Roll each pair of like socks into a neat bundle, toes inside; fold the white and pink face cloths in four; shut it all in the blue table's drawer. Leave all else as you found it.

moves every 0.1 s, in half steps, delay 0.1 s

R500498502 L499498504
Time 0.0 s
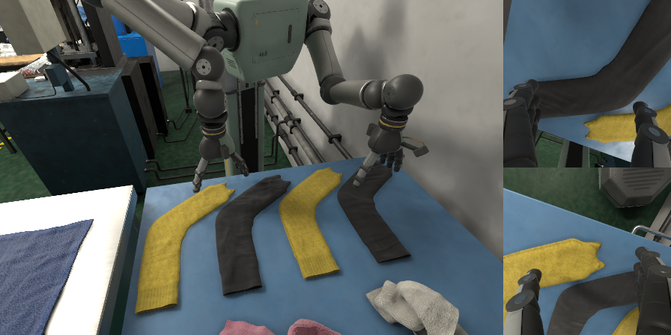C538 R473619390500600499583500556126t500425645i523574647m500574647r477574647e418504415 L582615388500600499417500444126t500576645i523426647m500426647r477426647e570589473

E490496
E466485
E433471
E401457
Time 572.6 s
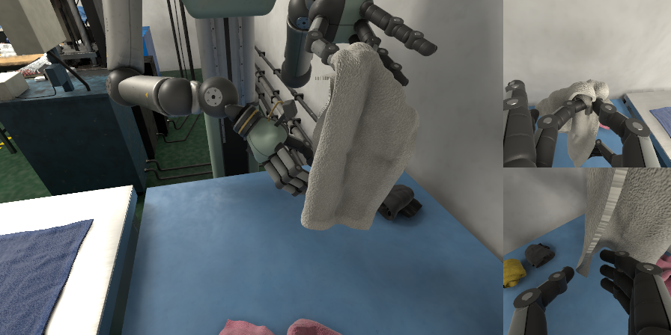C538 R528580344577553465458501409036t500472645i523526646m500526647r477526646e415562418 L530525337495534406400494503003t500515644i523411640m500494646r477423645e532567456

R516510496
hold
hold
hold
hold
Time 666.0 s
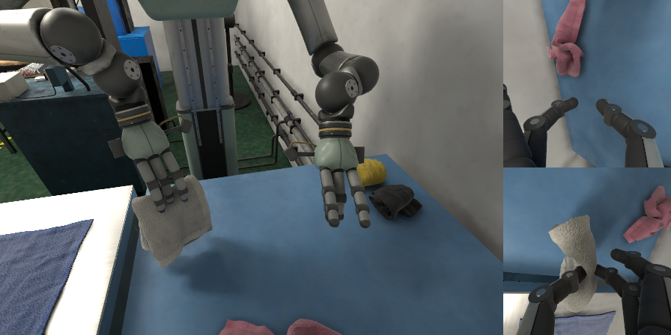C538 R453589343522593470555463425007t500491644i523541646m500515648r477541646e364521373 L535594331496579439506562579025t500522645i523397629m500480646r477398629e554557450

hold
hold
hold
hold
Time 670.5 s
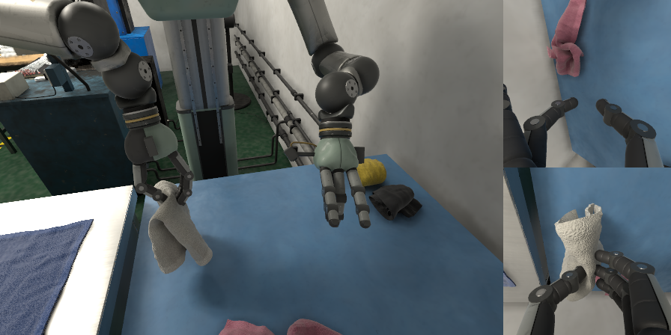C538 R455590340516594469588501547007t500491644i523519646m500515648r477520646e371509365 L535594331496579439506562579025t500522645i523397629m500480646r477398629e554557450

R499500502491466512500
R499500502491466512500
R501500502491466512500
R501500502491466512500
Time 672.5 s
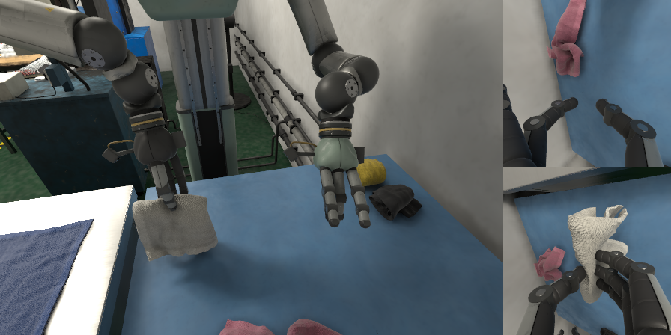C538 R456593340520588456476547585007t500491644i523519646m500515648r477520646e370504363 L535594331496579439506562579025t500522645i523397629m500480646r477398629e554557450

R496524515484490500500
R495528517482496497500
R495530519480498497500
R494528521483498495500
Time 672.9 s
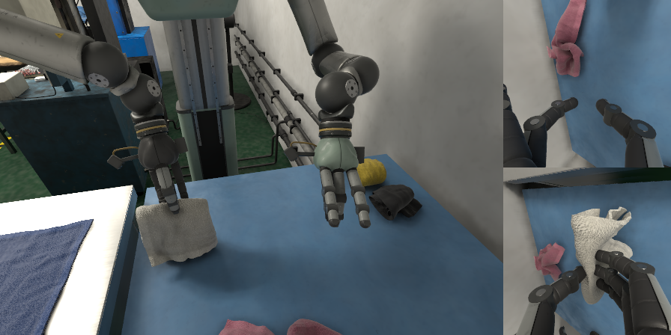C538 R455598342523581446472558576007t500490644i523519646m500515648r477520646e367508366 L535594331496579439506562579025t500522645i523397629m500480646r477398629e554557450

R493528525488498497500
R493524525
R495524526497500497500
R495524526
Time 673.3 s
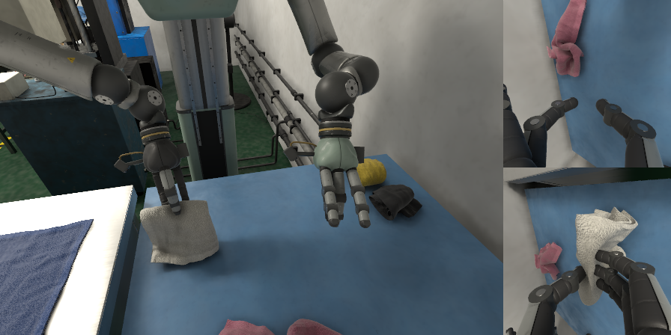C538 R454605348525578442473563573007t500490644i523519646m500515648r477520646e367510367 L535594331496579439506562579025t500522645i523397629m500480646r477398629e554557450

R495524526
R497522526496500499500
R497514518
hold
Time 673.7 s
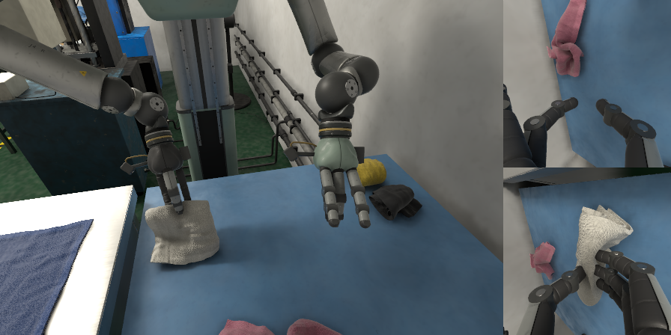C538 R453609352525576441473564572007t500490644i523519646m500515648r477520646e370511366 L535594331496579439506562579025t500522645i523397629m500480646r477398629e554557450

hold
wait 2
R499504512
R496508524
R494510529
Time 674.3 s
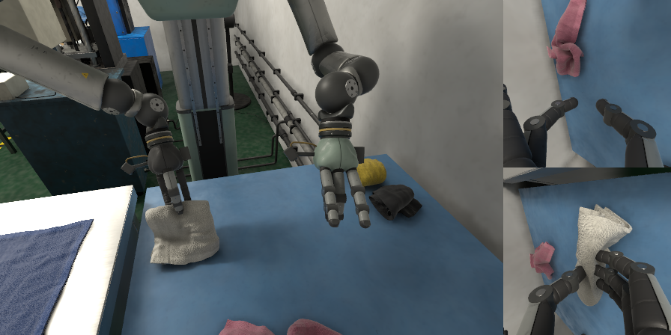C538 R453610353525577441473564572007t500490644i523519646m500515648r477520646e371511365 L535594331496579439506562579025t500522645i523397629m500480646r477398629e554557450

R495508528498500499500
R495510526
R495510528498500499500
R493512527
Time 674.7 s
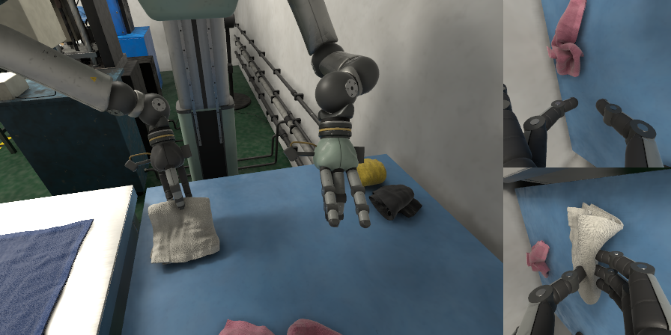C538 R452613359526576440473565571007t500490644i523519646m500515648r477520646e376511364 L535594331496579439506562579025t500522645i523397629m500480646r477398629e554557450

R493512525498500499500
R495512526497500497500e525512499
R495512526e508530510
R493514525498500499500e488544522
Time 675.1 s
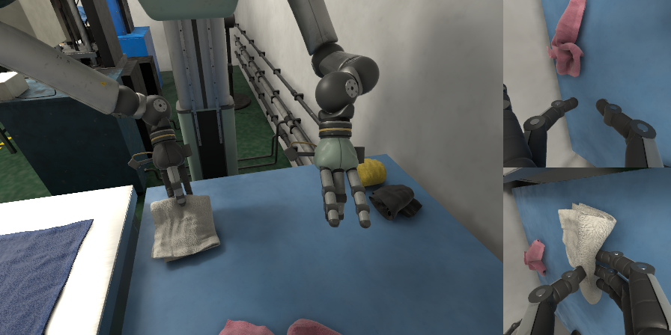C538 R451615364527575439474566570007t500490644i523519646m500515648r477520646e381514363 L535594331496579439505562579025t500522645i523397629m500480646r477398629e554557450

R491514525496500499500e481554530
R491514525e485556533
R491514525496500499500e492552531
R495516519496500499500e498546529
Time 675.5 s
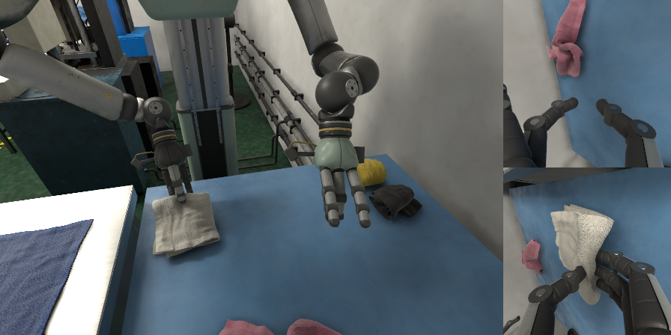C538 R450619369527574438474567569007t500490644i523519646m500515648r477520646e378525370 L535594331496579439506562579025t500522645i523397629m500480646r477398629e554557450

R497520518495500497500e501542527
R495522517495500497500e503540528
R495520517495500497500e502532523
R497512512
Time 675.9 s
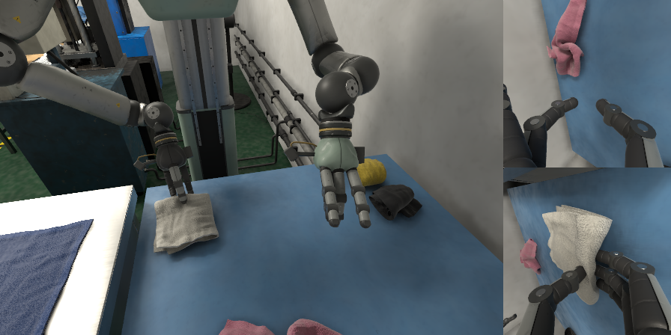C538 R449623372528572436475570567007t500490644i523519646m500515648r477520646e379533376 L535594331496579439506562579025t500522645i523397629m500480646r477398629e554557450

hold
hold
hold
R499496502t500490501i500498500m500502498r500497500e489502503
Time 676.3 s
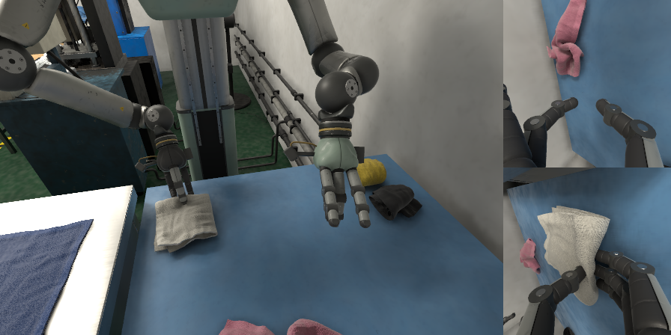C538 R449624373529571435476571567007t500490644i523519646m500515648r477520646e379534376 L535594331496579439505562579025t500522645i523397629m500480646r477398629e554557450

Rt500484501i500501500m500507498r500501500e484504506
R499496504t500479500i500505500m500511498r500505500e483504508
R499494502t500480499i500507500m500513498r500508500e483504508
R497494503t500492500i500506500m500507500r500506500e483504508
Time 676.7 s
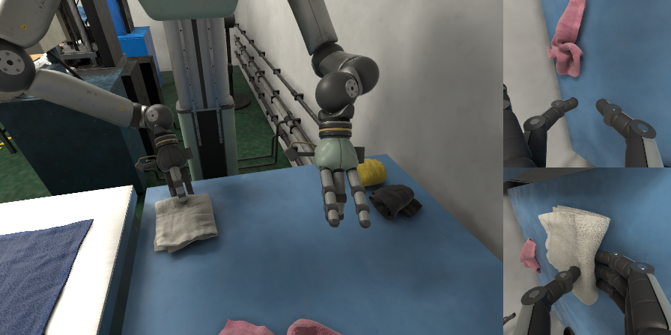C538 R449624373529571436476570567029t500475645i523521647m500522646r477521646e376535378 L535594331496579439506562579025t500522645i523397629m500480646r477398629e554557450

R498492506t500499500e485506510
R497492510m500499501e489508511
R494494515t500503500m500499501e491510512
R491494518e490512514
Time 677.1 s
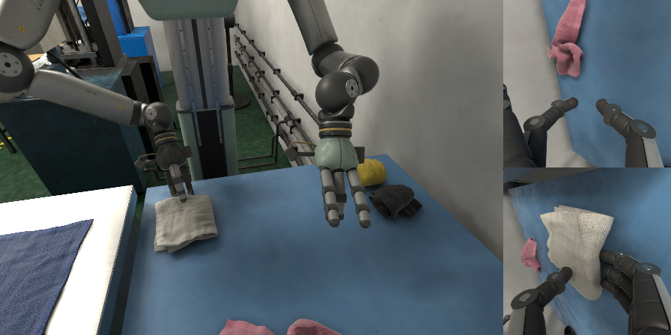C538 R449623374529571436476570567038t500471645i523526647m500527646r477526647e374537381 L535594331496579439506562579025t500522645i523397629m500480646r477398629e554557450

R490492520e491512516
R492488523e491514516
R491486525e491516518
R489480524e483516524
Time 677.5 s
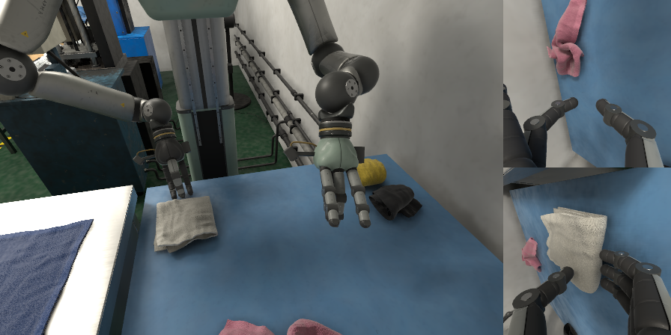C538 R447621379529571436476570567037t500472645i523526647m500526647r477526647e372540384 L535594331496579439506562579025t500522645i523397629m500480646r477398629e554557450

R490472522e473516532
R491462516e453520550
R495452509e441522565
R499446496e447514556
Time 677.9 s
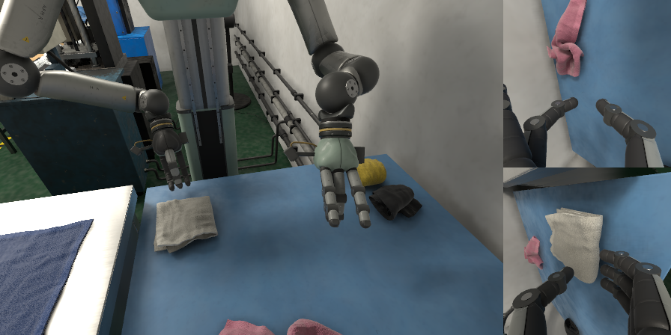C538 R446614382529571436476570567037t500472645i523526647m500526647r477526647e363545395 L535594331496579439506562579025t500522645i523397629m500480646r477398629e554557450

R505444481e463504538
R515448461e476496518
R524452442e482490504
R527462431e485476479
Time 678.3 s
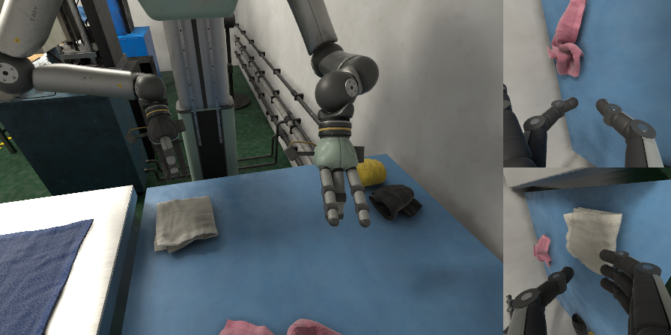C538 R448603376529571436476570567037t500472645i523526647m500526647r477526647e357544400 L535594331496579439506562579025t500522645i523397629m500480646r477398629e554557450

R525472432
R513484460
hold
hold
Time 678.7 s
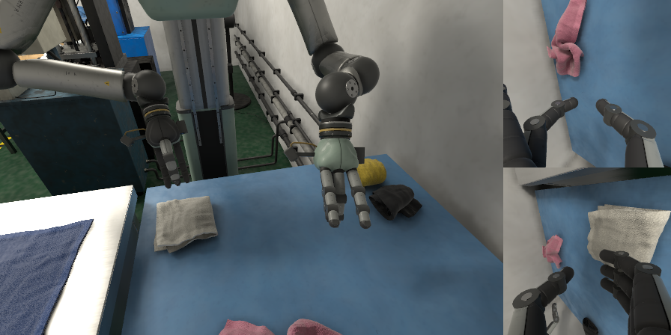C538 R452598364529571436476570567036t500472645i523526647m500526647r477526647e355540395 L535594330496579439506561579025t500522645i523397629m500480646r477398629e554557450

R500498506
L501500498t500502500m500498500
L496510478502496501500t500506500m500495500
L491520458504494501500t500508500m500493500
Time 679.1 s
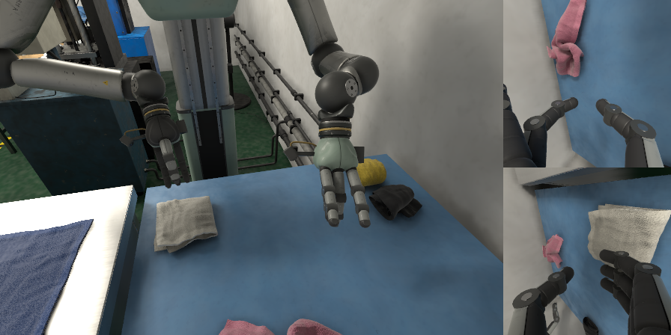C538 R452598365529571436476570567036t500472645i523526647m500526647r477526647e355540396 L535594330496579439505561579026t500522645i523397629m500479646r477398629e554557448

L489526449506494500500m500494500
L491526450506494500500
L491526450506494500500
L490524452504494499500
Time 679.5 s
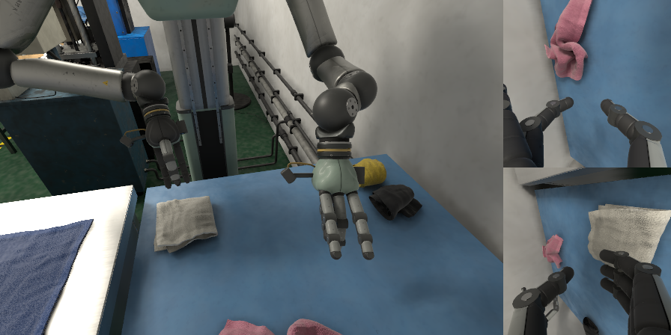C538 R452598365529571436476570567036t500472645i523526647m500526647r477526647e355540395 L533600319499582442501558582039t500529645i523397629m500473646r477398629e550556436

L490524452504492501500
L491526450504492501500
L493528450506492500500
L492532454506494500500
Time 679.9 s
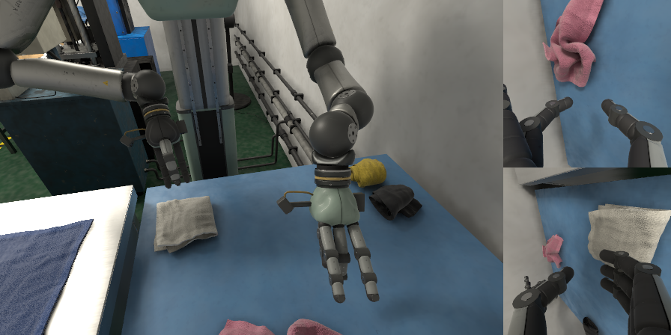C538 R452598365529571436476570567036t500472645i523526647m500526647r477526647e355540396 L531606307501584446496554584040t500530645i523397629m500472647r477398629e545552424

L494536459506494500500
L498540462506492500500
L499542465506490500500
L501540467506492500500
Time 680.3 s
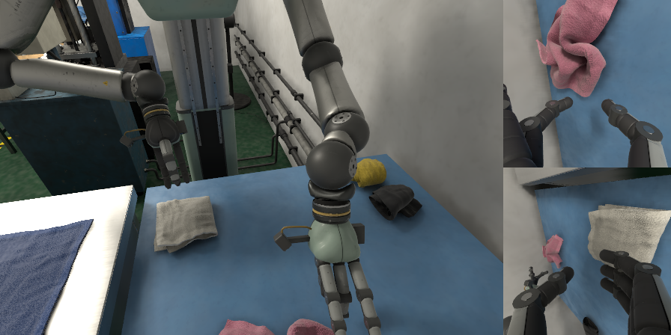C538 R452598365529571436476570567036t500472645i523526647m500526647r477526647e355540396 L530615298504587451492550586040t500530645i523397629m500472647r477398629e539547412

L499524479
L499506496500498500500
hold
hold
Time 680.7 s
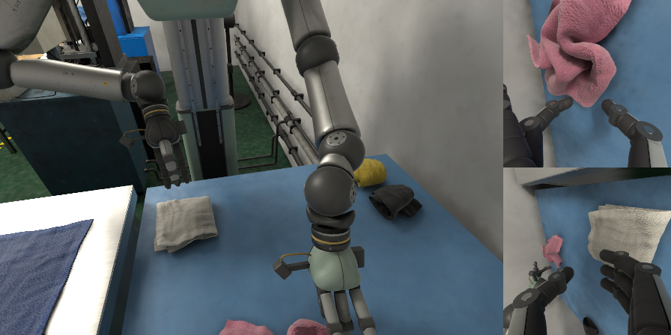C538 R452598364529571436476570567036t500472645i523526647m500526647r477526647e355540396 L530620294506588453489548587040t500530645i523397629m500472647r477398629e536544408

hold
hold
L494508498
L491518495
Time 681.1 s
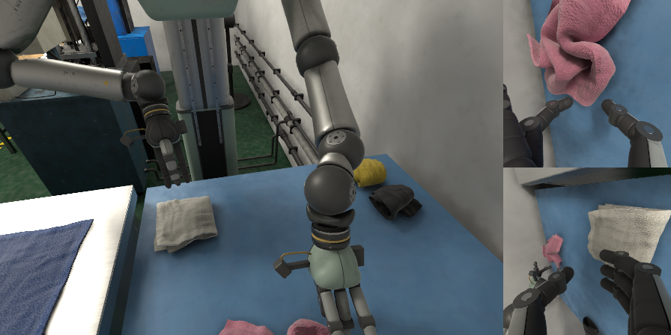C538 R452598365529571436476570567036t500472645i523526647m500526647r477526647e355540396 L530620294506588453489548587040t500530645i523397629m500472647r477398629e535543407

L491522494502500501500
L495520497
L498510499
hold
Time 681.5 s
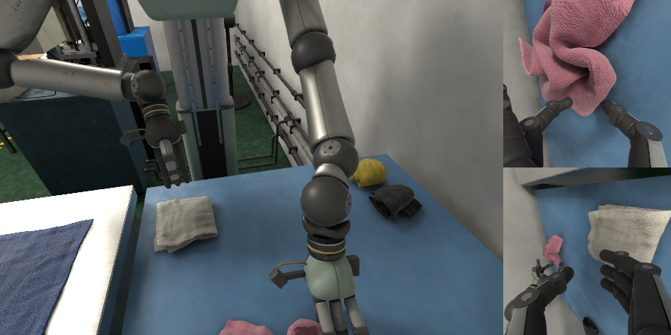C538 R452598365529571436476570567036t500472645i523526647m500526647r477526647e355540396 L528625292505588454489547588040t500530645i523397629m500472647r477398629e532541403

hold
hold
L499498504
hold
